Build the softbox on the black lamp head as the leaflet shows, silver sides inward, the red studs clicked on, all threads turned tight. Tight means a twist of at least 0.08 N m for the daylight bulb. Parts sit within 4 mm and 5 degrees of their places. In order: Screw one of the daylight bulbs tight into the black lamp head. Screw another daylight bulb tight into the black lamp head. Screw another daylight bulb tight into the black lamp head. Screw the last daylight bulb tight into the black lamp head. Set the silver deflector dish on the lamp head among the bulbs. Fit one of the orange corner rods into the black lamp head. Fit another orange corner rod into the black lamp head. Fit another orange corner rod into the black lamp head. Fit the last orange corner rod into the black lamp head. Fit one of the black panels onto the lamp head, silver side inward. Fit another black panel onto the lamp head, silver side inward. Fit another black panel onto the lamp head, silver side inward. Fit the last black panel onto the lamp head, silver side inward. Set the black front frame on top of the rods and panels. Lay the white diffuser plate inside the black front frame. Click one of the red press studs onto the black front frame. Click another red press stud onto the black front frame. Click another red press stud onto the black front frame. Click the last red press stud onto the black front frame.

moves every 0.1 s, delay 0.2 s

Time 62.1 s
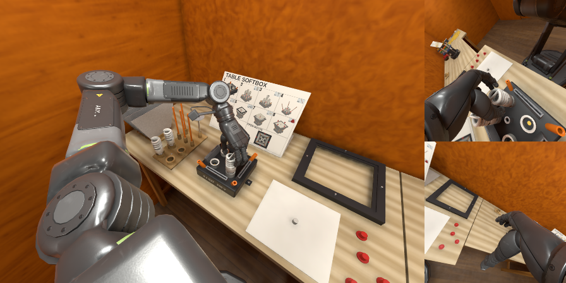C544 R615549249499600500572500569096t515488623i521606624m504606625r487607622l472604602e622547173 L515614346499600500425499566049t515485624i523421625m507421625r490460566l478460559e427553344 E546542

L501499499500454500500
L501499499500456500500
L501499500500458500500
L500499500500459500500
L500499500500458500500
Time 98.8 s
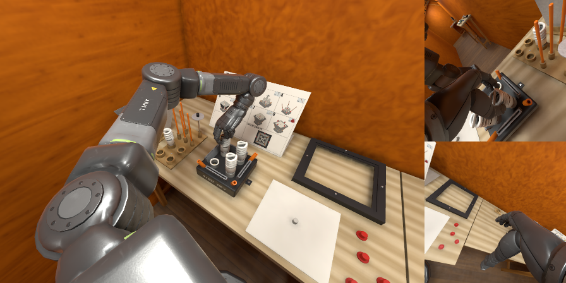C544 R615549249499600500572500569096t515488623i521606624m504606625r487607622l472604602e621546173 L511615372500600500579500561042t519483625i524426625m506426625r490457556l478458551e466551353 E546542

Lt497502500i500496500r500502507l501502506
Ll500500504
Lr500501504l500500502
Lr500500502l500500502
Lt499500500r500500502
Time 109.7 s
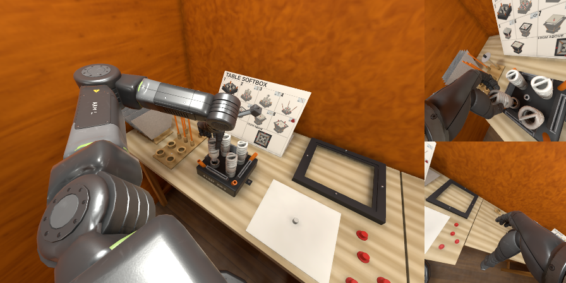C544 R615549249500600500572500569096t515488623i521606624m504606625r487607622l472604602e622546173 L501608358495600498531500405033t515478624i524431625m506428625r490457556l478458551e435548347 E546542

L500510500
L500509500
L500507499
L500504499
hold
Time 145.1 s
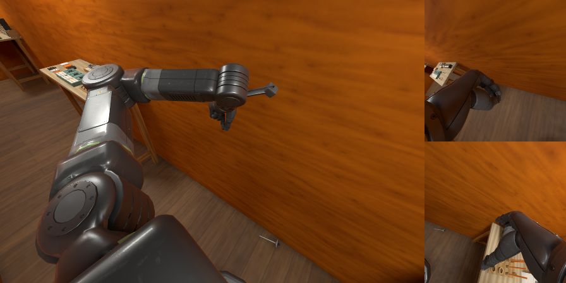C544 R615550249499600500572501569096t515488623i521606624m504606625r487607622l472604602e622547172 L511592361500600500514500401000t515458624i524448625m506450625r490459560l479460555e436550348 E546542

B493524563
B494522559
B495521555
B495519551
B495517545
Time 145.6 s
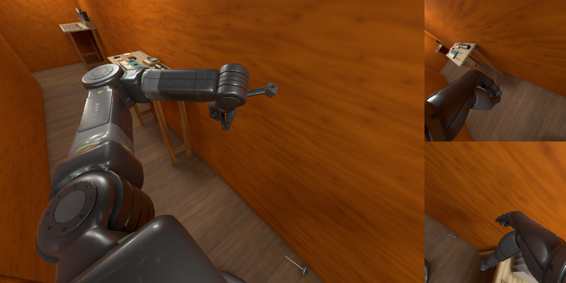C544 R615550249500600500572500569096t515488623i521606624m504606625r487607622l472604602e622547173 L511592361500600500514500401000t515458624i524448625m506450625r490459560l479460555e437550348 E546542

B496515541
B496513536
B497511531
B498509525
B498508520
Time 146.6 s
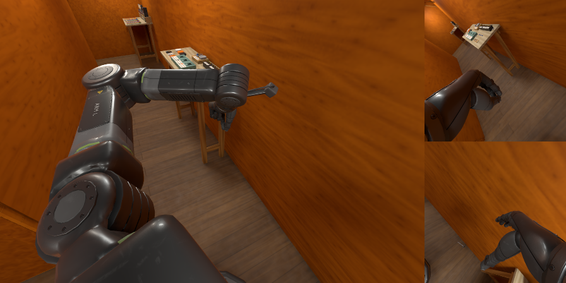C544 R615550249500600500572500569096t515488623i521606624m504606625r487607622l472604602e622547172 L511592361500600500514500401000t515458624i524448625m506450625r490459560l479460555e437550348 E546542

hold
hold
hold
E493502
E472507
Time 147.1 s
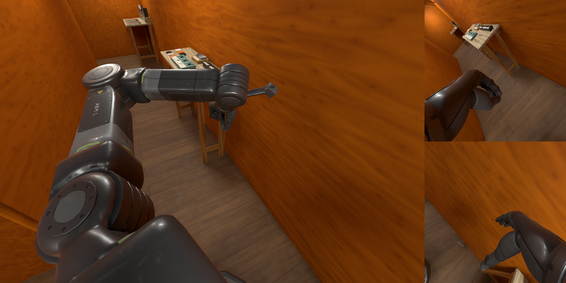C544 R615550249499600500572500569096t515488623i521606624m504606625r487607622l472604602e622547173 L511592361500600500514500401000t515458624i524448625m506450625r490459560l479460555e437550348 E546542

E442515
E409523
E380530
E358536
E345539
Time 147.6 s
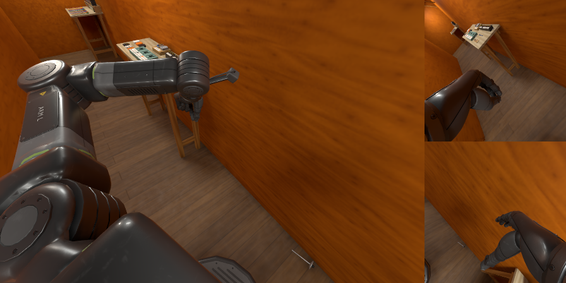C549 R603548286500600500546500589096t515488623i521606624m504606625r487607622l472604602e633545215 L468590358500600500545500411000t515458624i524448625m506450625r490459560l479460555e402548322 E528547

E341540
E348538
E363535
E388528
E420520
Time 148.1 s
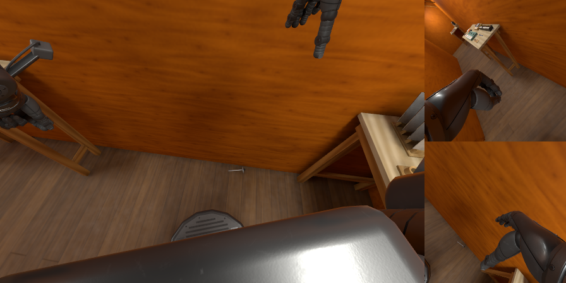C560 R531544344500600499468500595096t515488623i521606624m504606625r487607622l472604602e603541318 L386586296500600500596500471000t515458624i524448625m506450625r490459560l479460555e366544224 E481559

hold
hold
hold
hold
hold
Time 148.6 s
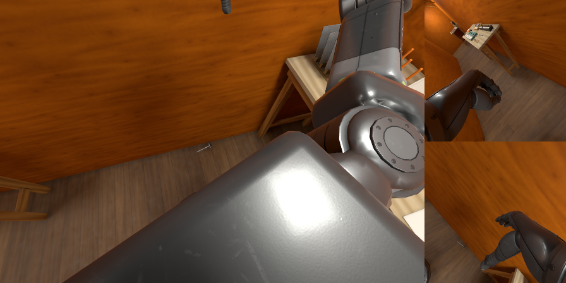C564 R499543349500600499443500582096t515488623i521606624m504606625r487607622l472604602e576540343 L372585263500600500600500499000t515458624i524448625m506450625r490459560l479460555e374543188 E465563

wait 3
Rr500497501
Ri501500500m501500500r500476499l501488505
Ri502500500m502500500r501442481l505457504
Rr502439455l507437481
Ri502500500r502461450l505449456
Rl503476457
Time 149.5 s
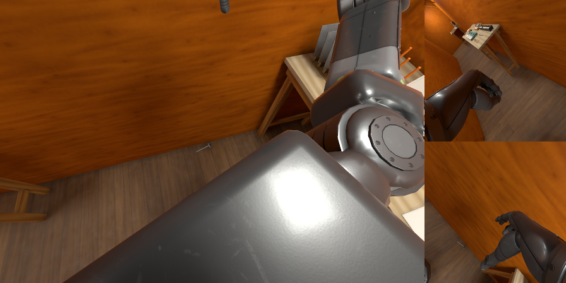C564 R499543349500600499443500582096t515488623i523605624m506606625r488551604l476562606e576540343 L372585263500600500600500499000t515458624i524448625m506450625r490459560l479460555e374543188 E465563

Rr501499488
Rl500501491
R499502500499500501500t500503501i500493501m500496500r501500495l500501496 L500497500t500497499m500501499
R496509503497501503500t500509501i500488501m500491500e506502497 L500489500t500503500i500496500m500495500r500500502l500500501
R492519506494503506500t500511501i500486501m500488500e512506496 L501480500t500512500i501488500m500487500r500500503l500501502
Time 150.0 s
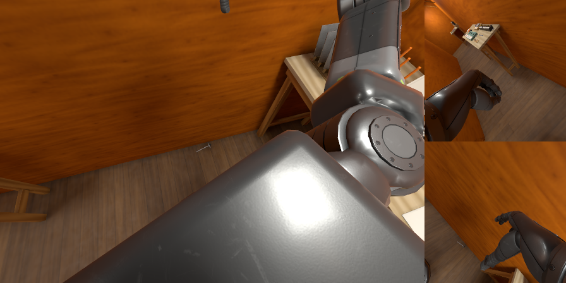C564 R499544349499600499443501582096t515489623i524601625m506604625r490540568l478539560e576541343 L372585263500600500600500499000t515458624i524448625m506449625r490459560l479460555e374543188 E465563

R486532509489505510500t500512500i500488500m500488500e514514495 L501473500t500516500i501485500m500483500r500500504l500502503
R483544511485508513500t500511500i500489500m500488500e514524495 L501472500t500514500i500488500r500500502
R481553512482511515500t500512500i500489500m500488500e515531494 L500476500r500500502l500500502
R482556511482513516500t500514500i500489500m501488500e517529491 L500481500
R484559510481516516500t500512500i500488500m501488500 L500490500
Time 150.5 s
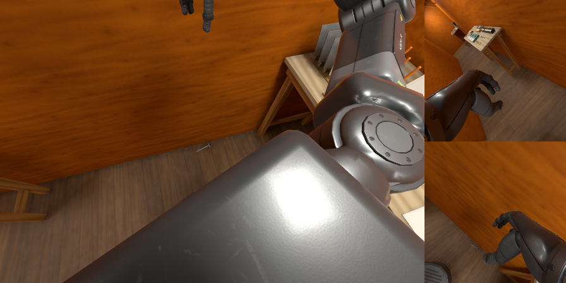C564 R490563353479595478453510588061t515508624i524582626m506585625r490540566l478539560e582549341 L372572263500600500600500499027t515474624i524432625m506432625r490459565l478462558e374539189 E465563

R486560508480518516500t500511500i500495500m500488500 Lr500501501l500500501
R489562507479521516500t500509500i500494500m500495500
R492562506478523516500t500502500m500495500
R496563504478525515500t500503500m500497500
R498564502477527514500t500503499i500497499m500497499l501500499
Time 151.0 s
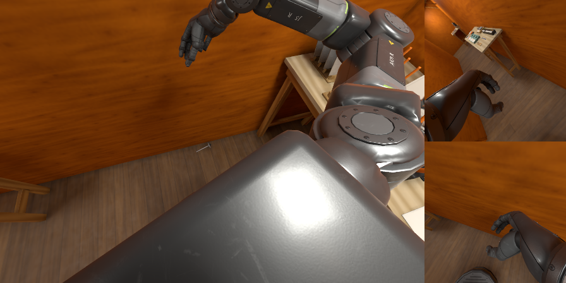C564 R482593356444573460478534592036t515521624i524571626m507572625r490540566l478539560e591561335 L372571263500600500600500499028t515475624i524432625m506432625r490460566l478461560e374538189 E465563

R501564500476529513500t500499500i500499500m500499500
R502563498475530513500t500502500i500498500m500498500
R505562496474531512500t501510498i499495499m500495499r500501498l500501498
R506561494473531511500t500501500i500501500m500501500r499500500l500500501
R506559492473532510500m500502500l500500501e499525491
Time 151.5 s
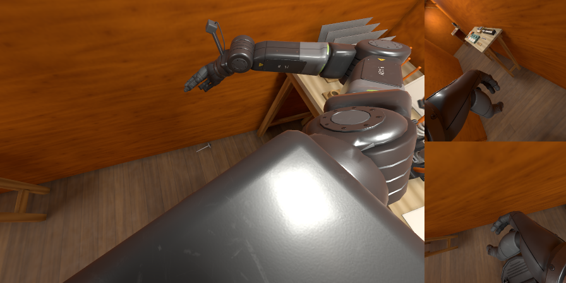C564 R482621356416544469507565575029t515524624i524568625m506569625r491540565l479539559e595571330 L372571263500600500600500499028t515475624i524432625m506432625r490460566l478461560e374538189 E465563

R506558491474532509500t499495501
R506556489474532509500
R505555487473533508500
R504552486473533508500
R504552486473534507500
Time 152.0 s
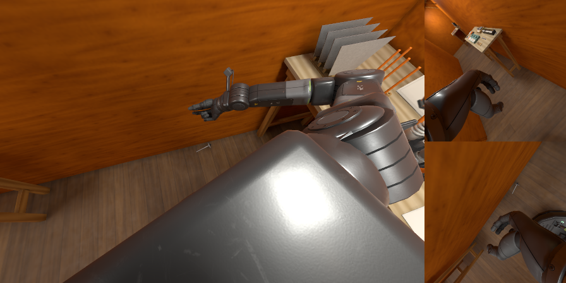C564 R484649353403523505523593529032t515523624i524570625m506571625r490540566l479539560e594586323 L372571263500600500600500499028t515475624i524432625m506432625r490460566l478461560e374538189 E465563

R505551486474533506500
R507551485474533506500
R511550486474533506500e490535465
R514550486474534505500e489531466
R516549487474533504500
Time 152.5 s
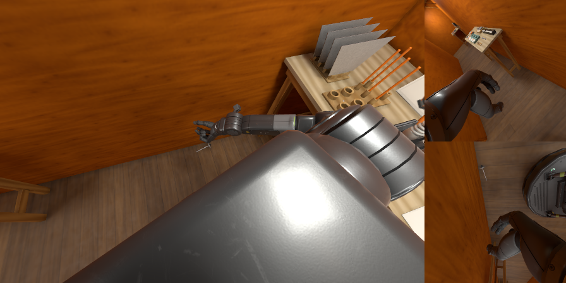C564 R488676347416525548513595473032t515523624i524570625m506571625r490540566l479539560e590607307 L372571263500600500600500499028t515475624i524432625m506432625r490460566l478461560e374538189 E465563

R518550486474534503500
R521548487474534503500
R523547487474534503500
R525545487475534502500
R526544487475534502500
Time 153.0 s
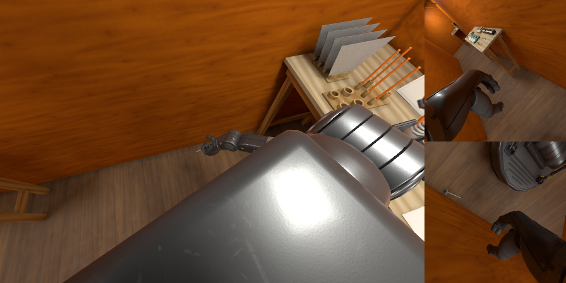C564 R499701342450549572479574436032t515523624i524570625m506571625r490540566l479539560e583619291 L372571263500600500600500499028t515475624i524432625m506432625r490460566l478461560e374538189 E465563

R527541486475534503500e488509488
R527538487475534503500
R525535487475534504500
R522530488477533505500
R520525489479530506500
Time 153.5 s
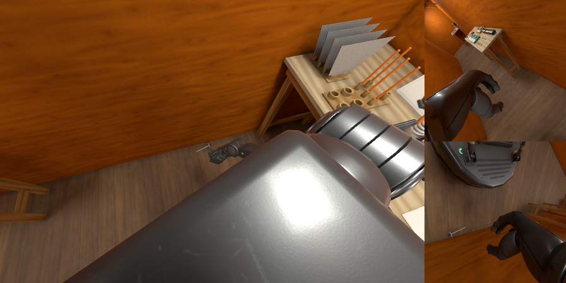C564 R513723335489578562436542435032t515523624i524570625m506571625r490540566l479539560e577624285 L372571263500600500600500499028t515475624i524432625m506432625r490460566l478461560e374538189 E465563

R516519492483526506500
R510513495487520505500
R506508497492514503500
R503504499496507501500
hold
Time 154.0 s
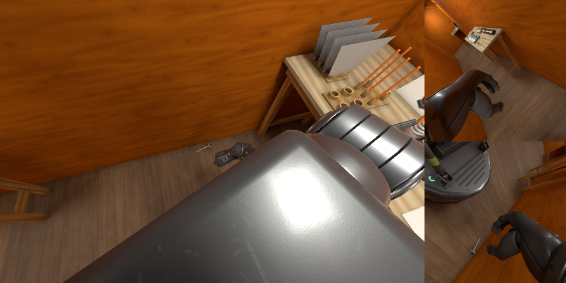C564 R521732330503592540411520459032t515523624i524570625m506571625r490540566l479539560e573626283 L372571263500600500600500499028t515475624i524432625m506432625r490460566l478461560e374538189 E465563

hold
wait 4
L500500502
hold
hold
hold
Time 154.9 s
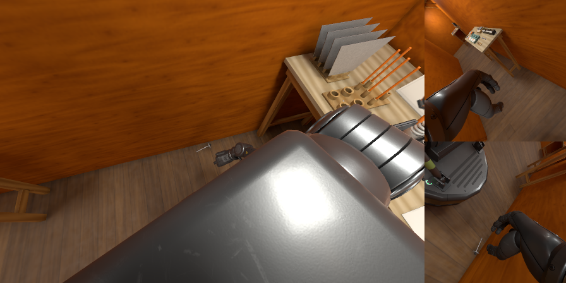C564 R521733330503592539410520461032t515523624i524570625m506571625r490540566l479539560e572626283 L372571263500600500600500499028t515475624i524432625m506432625r490460566l478461560e374538190 E465563

hold
R500502500 L500502501e499506501
R500507500e502506502 L500507501e498514502
R501512500e503511503 L500512501e497522503
R501516500e503515503 L500516501e497525503
R501520500e502519503 L500520501e497526503
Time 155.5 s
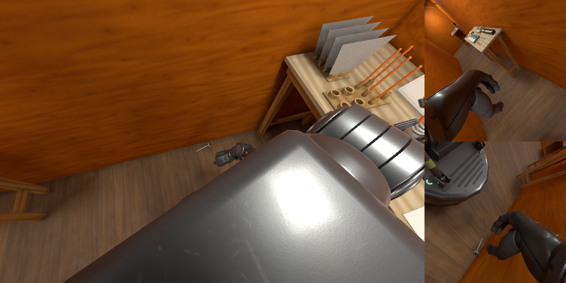C565 R522733329503592539410520461032t515523624i524570625m506571625r490540566l479539560e573625283 L373571263500600500600500499028t515475624i524432625m506432625r490460566l478461560e374540189 E465563

R500524500e500522504 L499524501e497524501
R500527500499500500500e497523504 L499527501e498523500
R501527499e498523504 L500526501499500500500e497522501
R501524499e501522503 L500523501e497521502
R501521500e503522502 L500522501e497520501
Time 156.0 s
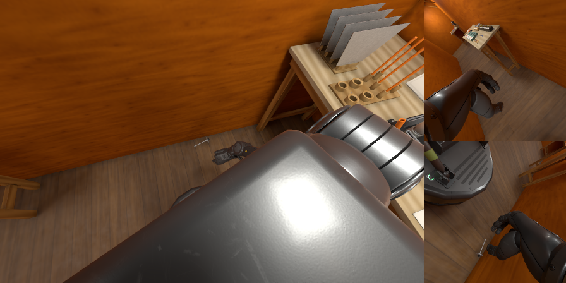C566 R525734324504592538410520460032t515523624i524570625m506571625r490540566l479539560e576624280 L375573259500600499600500498028t515475624i524432625m506432625r490460566l478461560e375540186 E465563

R500521500e503522502 L500522501e497520500
R500522500e502522502 L500522501500500499500e497521501
R500522500e503522502 L500521501e497521501
R501522500e503523502 L500522501e497521501
R501523499e502523502 L500523501e497521501
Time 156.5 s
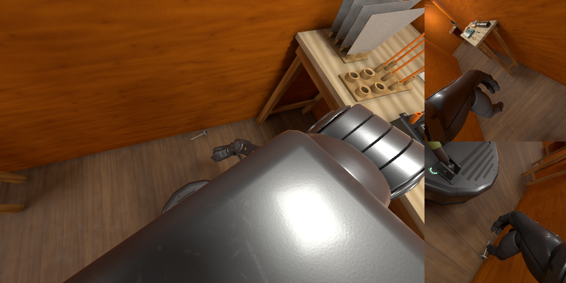C568 R529733319504592538410520461032t515523624i524570625m506571625r490540566l479539560e580623277 L378571255500600499600500498028t515475624i524432625m506432625r490460566l478461560e377539182 E465563

R501523499e502522503 L500523501e497521502
R500521500e502522503 L500521501e497520502
R500521500e503522502 L500521500e497520502
R501521500e503522502 L500521500e497520502
R501520500e503522502 L501520501e497520502
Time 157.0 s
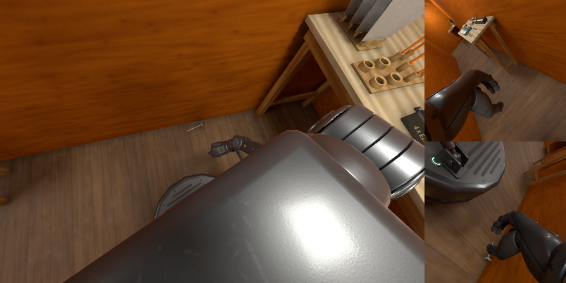C571 R534731312504592538410520461032t515523624i524570625m506571625r490540566l479539560e586621271 L383570249501600499600499498028t515475624i524432625m506432625r490460566l478461560e379536177 E465563

R500522500499500500500e502522502 L501521501e497519502
R500522499e502523502 L500522500499500500500e497520502
R500523500e502523502 L500523500e497521501
R501521500e504522501 L500521500e497521502
R500521500e504522501 L500520500e497521501
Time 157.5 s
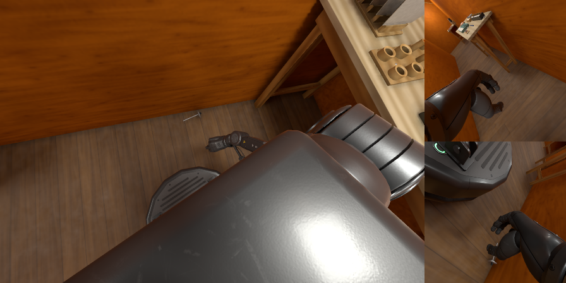C573 R539727304504593537410519462032t515523624i524570625m506571625r490540566l479539560e592617264 L388566243500600498600499497028t515475624i524432625m506432625r490460566l478461560e382532171 E465563

R500521499e504523501 L501521500e498522501
R500523500e502524501 L501522500e498522501
R500523500e502524500 L500525501e498523502
R500522501e502524500 L498530503498500499500e496527506
R500521500e502524499 L496538506496500497500e493531511
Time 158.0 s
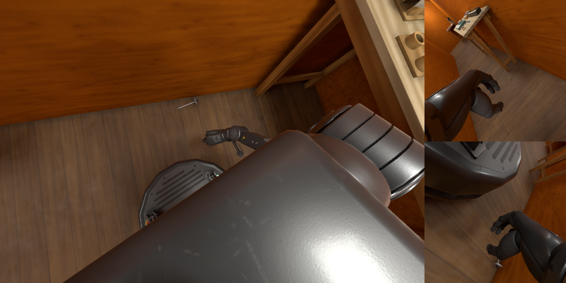C575 R547721294505593537409519463032t515523624i524570625m506571625r490540566l479539560e600611253 L394561235500600498600499495028t515475624i524432625m506432625r490460566l478461560e386524164 E465563

R500520501e502524498 L496543508495500496500e491533514
R499520501501499500500e501524497 L495545508495500497500e491534515
R499518502e501523496 L496542508495500497500e491534515
R499515502501500500500e502522495 L497537506496500497500e492533514
R499510502e503518494 L498527504497500498500e494528511
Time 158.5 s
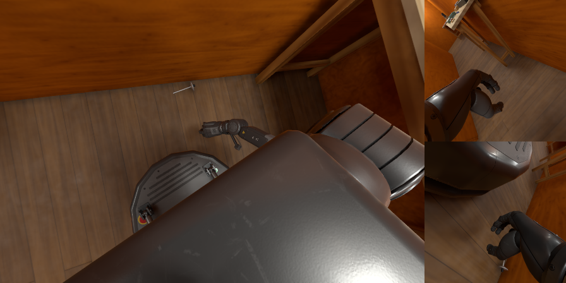C574 R553713284506593538409520465032t515523624i524570625m506571625r490540566l479539560e607604240 L397564232506599490600493494028t515475624i524432625m506432625r490460566l478461560e387522163 E465563

R499506501501500501500e500512494 L499516502498500499500e496518507
R498501502e498506496 L500506501
hold
hold
L500502500
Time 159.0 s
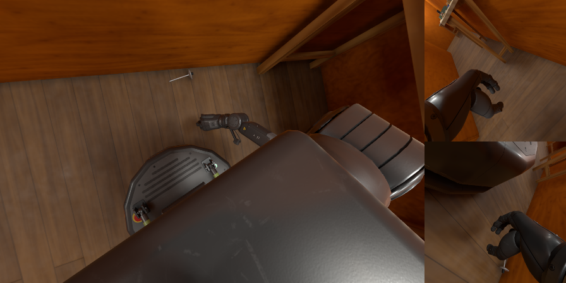C573 R555707281505592539408519466032t515523624i524570625m506571625r490540566l479539560e609602233 L399562230507599488599492493028t515475624i524432625m506432625r490460566l478461560e386522164 E465563

hold
hold
B503499500
B511496500
B523492501
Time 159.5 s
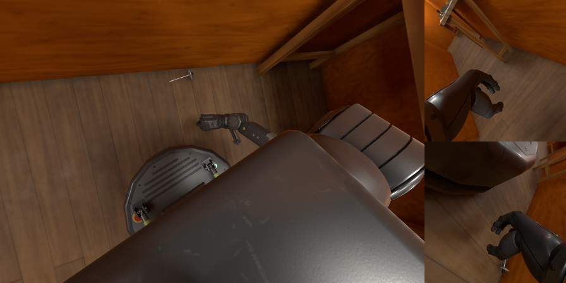C573 R555707281505592539408520466032t515523624i524570625m506571625r490540566l479539560e609602233 L399562230508599487599491493028t515475624i524432625m506432625r490460566l478461560e386523164 E465563

B535488502
B546484502
B554481502
B559479502
B561479503
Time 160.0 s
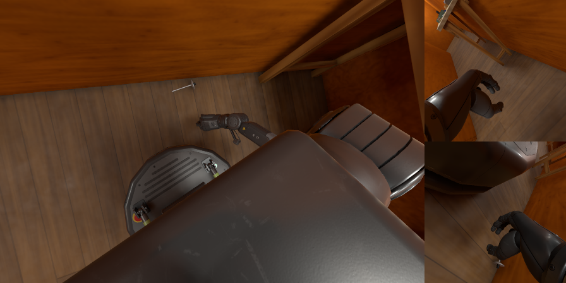C573 R555707281505592539408520466032t515523624i524570625m506571625r490540566l479539560e609602234 L399562230508599488599491493028t515475624i524432625m506432625r490460566l478461560e386523164 E465563

B561479503
B558480502
B553481502
B545484502
B536488502
